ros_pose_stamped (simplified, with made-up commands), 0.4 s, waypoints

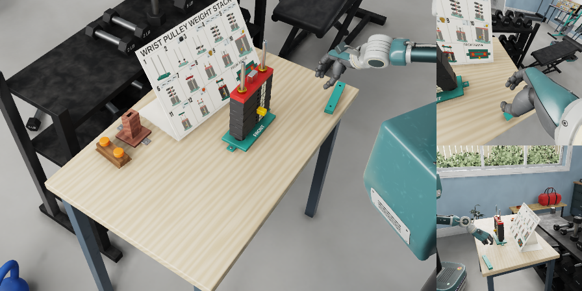R 630 -211 123, 10 36 -93, 97 -24 1, 37, tips 15 22 124, 23 74 125, 6 74 125, -10 40 66, -21 39 59. Base. Camera -263 581 1108, 60 -29 -75, -44 -90 0
pose: {position: {x: 0.6302, y: -0.2114, z: 0.1226}, orientation: {x: -0.771, y: -0.606, z: -0.156, w: 0.114}}
gripper: {position: 0.0373}
thumb: {thumb_x: 0.0152, thumb_y: 0.0217, thumb_z: 0.1239}
index: {index_x: 0.0234, index_y: 0.0739, index_z: 0.1252}
middle: {middle_x: 0.0065, middle_y: 0.0742, middle_z: 0.1249}
ring: {ring_x: -0.0100, ring_y: 0.0401, ring_z: 0.0657}
little: {little_x: -0.0209, little_y: 0.0393, little_z: 0.0594}
base: {forward: 0.0000, left: 0.0000, turn_left: 0.000}

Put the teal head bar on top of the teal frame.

pose: {position: {x: 0.6333, y: -0.2486, z: 0.1122}, orientation: {x: -0.638, y: -0.763, z: -0.074, w: 0.075}}
gripper: {position: 0.0423}
thumb: {thumb_x: 0.0154, thumb_y: 0.0182, thumb_z: 0.1250}
index: {index_x: 0.0236, index_y: 0.0755, index_z: 0.1255}
middle: {middle_x: 0.0063, middle_y: 0.0757, middle_z: 0.1255}
ring: {ring_x: -0.0101, ring_y: 0.0401, ring_z: 0.0658}
little: {little_x: -0.0214, little_y: 0.0393, little_z: 0.0601}
base: {forward: 0.0001, left: 0.0000, turn_left: 0.000}
